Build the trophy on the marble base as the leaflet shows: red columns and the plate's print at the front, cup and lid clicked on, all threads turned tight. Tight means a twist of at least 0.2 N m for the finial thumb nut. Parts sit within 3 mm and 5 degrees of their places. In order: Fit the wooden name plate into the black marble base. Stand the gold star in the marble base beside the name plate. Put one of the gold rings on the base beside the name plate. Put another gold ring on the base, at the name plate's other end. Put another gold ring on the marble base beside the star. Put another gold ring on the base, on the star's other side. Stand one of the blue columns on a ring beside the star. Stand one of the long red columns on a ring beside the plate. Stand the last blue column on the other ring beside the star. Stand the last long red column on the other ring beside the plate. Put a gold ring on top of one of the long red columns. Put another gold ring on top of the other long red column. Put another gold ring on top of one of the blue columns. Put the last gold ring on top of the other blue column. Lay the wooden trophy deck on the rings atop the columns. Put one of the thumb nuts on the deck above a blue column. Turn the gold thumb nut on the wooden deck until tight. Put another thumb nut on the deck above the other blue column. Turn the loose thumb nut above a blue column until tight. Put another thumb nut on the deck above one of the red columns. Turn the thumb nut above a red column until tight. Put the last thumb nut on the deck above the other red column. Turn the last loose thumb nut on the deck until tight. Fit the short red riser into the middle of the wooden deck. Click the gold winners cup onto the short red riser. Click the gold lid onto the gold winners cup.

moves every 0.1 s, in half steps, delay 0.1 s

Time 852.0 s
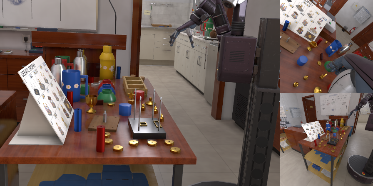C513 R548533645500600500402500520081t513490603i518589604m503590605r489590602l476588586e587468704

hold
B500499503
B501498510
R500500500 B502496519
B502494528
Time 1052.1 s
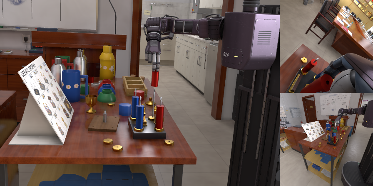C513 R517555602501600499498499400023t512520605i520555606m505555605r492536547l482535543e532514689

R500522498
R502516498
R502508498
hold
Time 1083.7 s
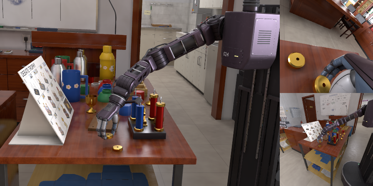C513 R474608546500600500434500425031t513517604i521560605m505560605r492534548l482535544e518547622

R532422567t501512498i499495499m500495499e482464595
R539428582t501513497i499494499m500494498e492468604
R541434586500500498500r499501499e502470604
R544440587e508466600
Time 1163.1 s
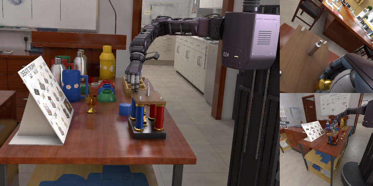C513 R497577598500600501476501403017t513523604i520551605m505552605r492534552l483534547e524514680

R500500500500562502500r500500498l500500498
R500500498500568502500
R498498498500570500500r500500498l500500498
R498498500498570500500
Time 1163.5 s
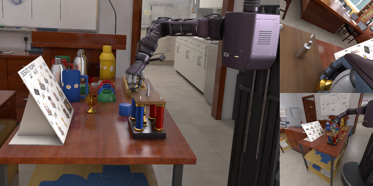C513 R498577598500600501438500422016t510523604i519551605m504553605r492533550l482534545e525515680

R498498500500570502500
R498498500500568502500t506528489r499501499l500501499
R500498500500552500500
R500498502500526500500
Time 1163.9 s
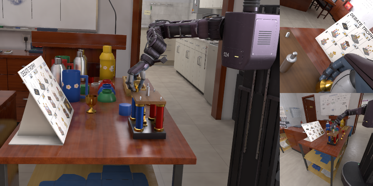C513 R497577597500600500410500455016t508523604i519550605m504553605r492534548l482534544e522519675

Rt509528489i499488495m500484492r500501499
hold
hold
Rt506520494i497491497m502489495
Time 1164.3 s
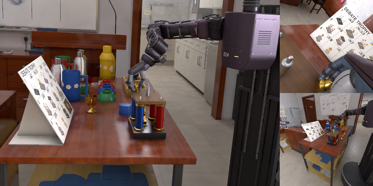C513 R497577598499600500406499466015t509523604i521550605m502552605r492535547l482535543e520520673

Rt500506499i498497499m501498499
Rt498498500i499500500m500503501
Rt498497499i499502499m500505500
Rt500495499i500505499m500506500r500500501
Rt502495500i500509500m501507500r500498502l500498502
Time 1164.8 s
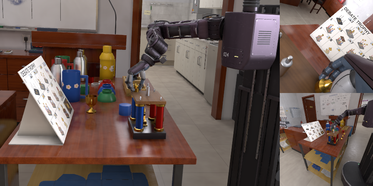C513 R497576598499600500406500466019t508521604i521552605m503554605r492535547l482535543e520520673

Rt503498501i499508500m502504500r500499505l500499504
Rt503501501i499504501l500499503
R502500498500492500500r500500503
R502500498500464500500t502502500r500500502l500500501e513484522
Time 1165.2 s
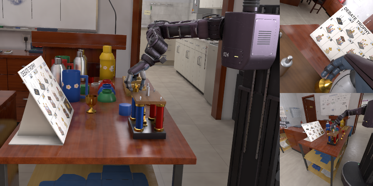C513 R497576598500600500406500466031t511517604i520561605m505561605r492534552l482533546e520520673

R502500500500438500500t501501500r500500502l500500501
R502498500500424500500l500500501
R502498500500420500500r500500502l500500501
R502500500500422500500l500500501
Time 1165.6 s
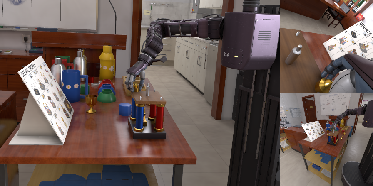C513 R497577598500600501426500433029t512518604i520560606m505561605r492534554l482533547e524517679

R502498498500420500500l501500501
R500498498500420500500l501500502
R500498498498430500500
R500498498498456500500
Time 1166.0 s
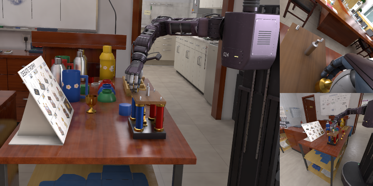C513 R497577598500600501467501406029t512518604i520560606m505561605r492534555l482533549e524514680

hold
hold
hold
Rt500505500i500494500m500495500
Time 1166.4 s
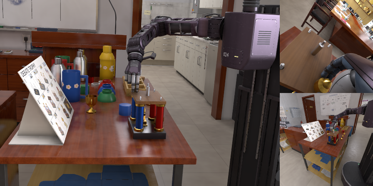C513 R497576598499600500493500400029t512518604i520560606m505561605r492534556l482533550e524514679

R502500500
Rt501500500i500493500m500495500
Rt500499500i500493500m500495500
Ri500498500m500495500
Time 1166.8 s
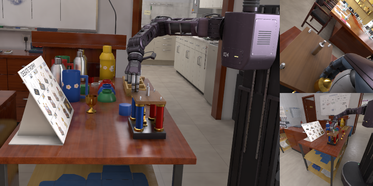C513 R497576598500600500493500400022t513520605i520554606m505555605r492534556l482533550e524514679

Rm500495500
Rt500503500i499496499m500499500
Rt501515497i499490497m500495497r500500499l500500499
Rt502523493i498486495m500491495r500500497l500500498
Ri498486495m500490495
R502498500500506500500t503522493i497485495m500489496r500500497l501500498
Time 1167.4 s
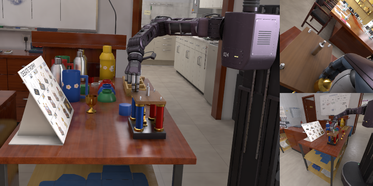C513 R497577598500600500493500400018t512521604i521552606m505552605r492534554l482533549e524514679

R502498500500534500500t503521493m499490496l501500498
R504500499502562500500t504521493r500500498
R504500499500576500500t506522493m499489495r500500498l500500498
R500500500500580500500t508525491i497485494m500486493r500500498l500500498
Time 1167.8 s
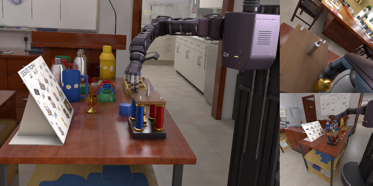C513 R497577598500600501470501405017t509522604i521551606m505553606r492533551l483533546e525514680

R498500500500580502500t509528489i497485494m499483492r500500498
R498500500500582502500t510529489m499482491r500501498l500500498e484508479
R498498500498580502500t512528489
R498498500498574500500t513527489i494485493l500501499
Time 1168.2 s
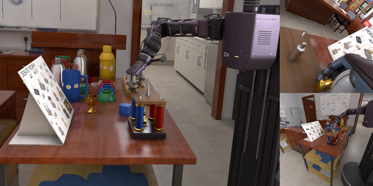C513 R497577598500600501423500436014t507524603i523548605m505553606r492533549l482533544e523516678

R502498500500544500500
R504498497500516500500t516528488i493484493m495483491r499501499
hold
Rt519528488m495483491l500501499
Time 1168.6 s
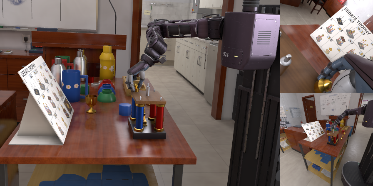C513 R497577598499600500406499465014t505524603i522549606m509552605r492534548l482534543e520518673

Rt517528488i498483493r500501499
Rt510514497i500492498m497492497
Rt499500500i500501500m500501500r500500501l500499501
R505498497t499498500i498502500m501503500r500499501
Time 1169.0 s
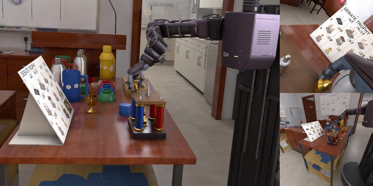C513 R496577598499600500406499465015t505523603i521550606m509551605r491535547l482535543e520518673

Rt500496500i499504500m501504500
Rt504492500i499510499m500508499r500500502l500500501
Rt507494501m499506500r500499503l500500503
Rt506499501i500505499m497504500l501499502
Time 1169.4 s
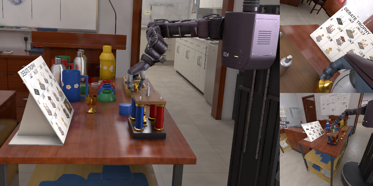C513 R497576598500600500406499466025t505519604i520556606m509557605r491535548l481534544e520518673

Rm498500501r500499505l501498503
R502500498502484500500t502503500m499499500r500500504l501499503
R502500498502460500500m498499500
R502498500500444500500t501501500r500500502
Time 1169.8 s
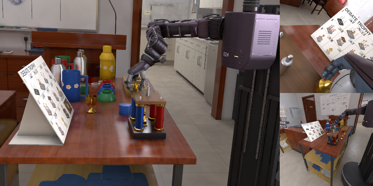C513 R497576598500600500407500464031t511517605i520561605m507561606r492533553l482533547e521518674

R502498502500438500500l500500501
R502500500500436500500t501500500r500500501l500500501
R502500498500436500500l500500501
R502498498500436500500e506482511
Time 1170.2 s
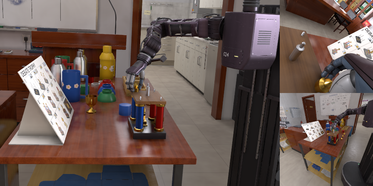C513 R497577598500600501432501426029t512518604i520561605m505560605r492533555l482533549e524516680

R502498500500438500500
R500498500500454500500
R502500498500478500500
R501500496500494500500
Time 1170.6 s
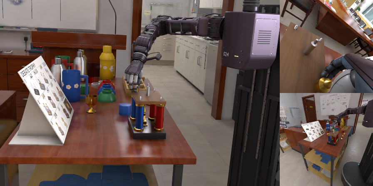C513 R497576598500600501468500405029t513518604i520561605m505560605r492534556l482533550e525513680

hold
hold
Rt500501500m500499500
Rt500505500i500496500m500495500
Rm500495500
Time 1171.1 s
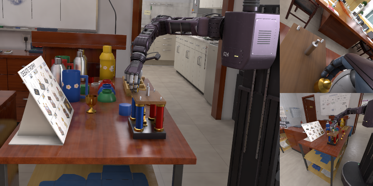C513 R497577598500600500470500405029t513518604i520560605m505559605r492534556l482533550e524513680

Rt500499500i500496500m500495500
Rt500499500i500496500m500495500
Ri500496500m500495500
Ri500496500m500494500
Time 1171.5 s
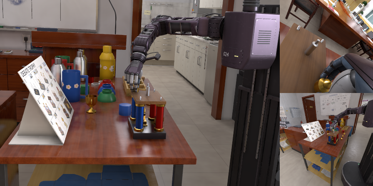C513 R497576598500600500470500405023t513518605i520555605m505553606r492534556l482533550e524513680

Ri500495500m500500499
Ri500495500
Rt500508498i500498499m500495498
Rt501519495i499494497m500489496r500500498l500500498
Rt502524493i498490496m499487495l501500498
Rt502522493m499488495r500500497
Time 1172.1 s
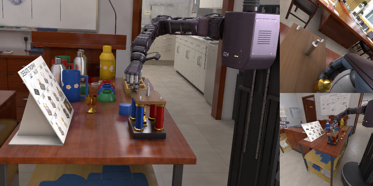C513 R497577598500600500470500405018t513520604i520552605m506551605r492534555l482533549e524513680

R502498500500516500500l501501498
R502500500500540500500r500500498
R502500500500556500500r500500498l500500498
R502498500500562500500
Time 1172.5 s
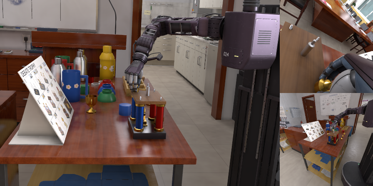C513 R497577598500600501453500412017t510521604i520551605m505552606r492534552l483534546e525514680

R500498500500564500500t506523492i498490496m499484492r500500498l500500498
R500500500500564500500t509525491i498489496m499482491r500500498e486508480
R500498500500564502500t511527490i497488495m499481491r500500498l500501498
R500498500500564502500m498481490r500501498
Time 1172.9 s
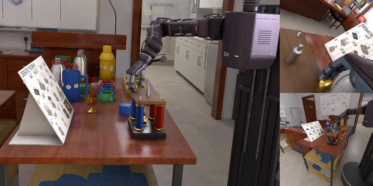C513 R497577598500600500419500441016t506523603i521550605m507552606r492533550l482533544e523516678

R504498497500548500500t513528490
R505498497500524500500t514528489l500501499
hold
Rt517528489m495482490r500501499
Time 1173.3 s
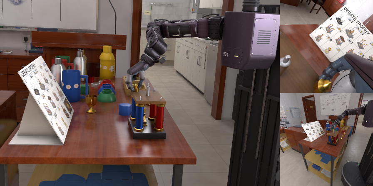C513 R496577598499600500406499466015t505523603i520550605m509551605r492534548l482535543e520518673

hold
Rt518528488
Rt518528488i497487494m499484491r499501499
hold
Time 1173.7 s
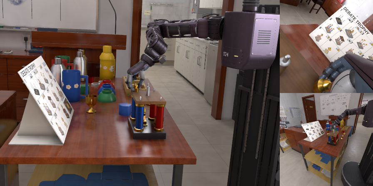C513 R496577599499600500406499466014t507523603i520551605m504549605r492535547l482535543e520518673

R503498495t518528488i497485494m500486493
Rt513520493i498489496m501492496
R503498493500500498500t504506499i500496499m502500500
Rt499499500i500501500m501505502
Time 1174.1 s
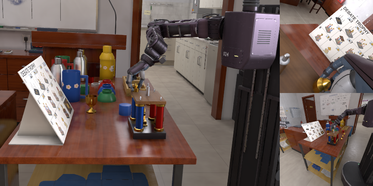C513 R496577599499600501406499466012t508523604i519552605m502544603r491536547l482535542e520518673

Rt499496500i500502500m500506501
Rt500495500i500504500m500509501r500500501
Rt504490500i500511500m500517500l500499501
Rt506491500i500509500m502517500r500498505l500498504
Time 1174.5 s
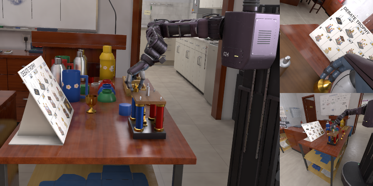C513 R496576598499600500406500466024t507518604i520556605m503553605r491536547l482535543e520518673

Rt504497501m502509501r500499503l500499503
Rt502501501m502501501r500499505l501499505
hold
Rt501502500r500499504l501500503
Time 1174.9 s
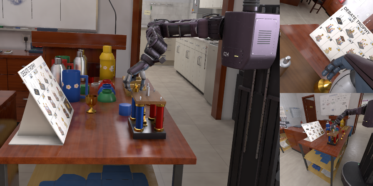C513 R496576598500600500406500466039t512513605i520564605m505565605r491534552l482533548e520518673

Rr500500502
Rl500500501
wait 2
R502454500500494500500
R502412502500486500500
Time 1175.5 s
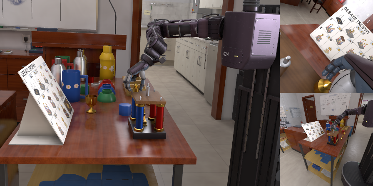C513 R497576598500600500406500466037t513514605i520564605m505564606r491534555l482533550e520518673

R511412514500468500500
R518442531502452500500
R529490553500446500500
R538534570500446500500
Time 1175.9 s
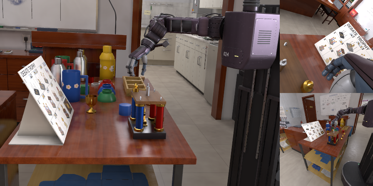C513 R499560603499600501418500442037t513514605i520564605m505564606r491534555l482533550e526511682

R544560579500446500500
R542564579500450500500
R542566579500450500500
R542566579500450500500
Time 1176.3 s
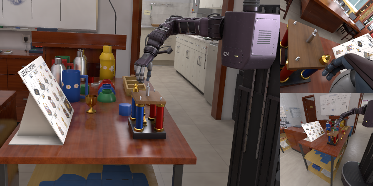C513 R507572620499600500446500416037t513514605i520564605m505564606r491534555l482533550e543513697

R540566580502450500500
R540566578502450500500e544498518
R540566578500450500500e533502512
R539566572500450500500e517504505
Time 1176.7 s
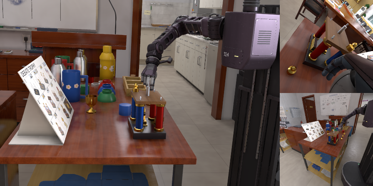C513 R516587637499600500478500402037t513514605i520564605m505564606r491534555l482533550e556512704

R535576562502448500500e491510494
R525580546502450500500
R513552524500468500500
hold
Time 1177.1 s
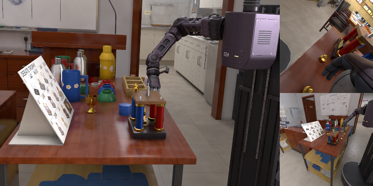C513 R522602649500600500513500401037t513514605i520564605m505564606r491534555l482533550e555514704

hold
R502498498
hold
R500516498502498500500
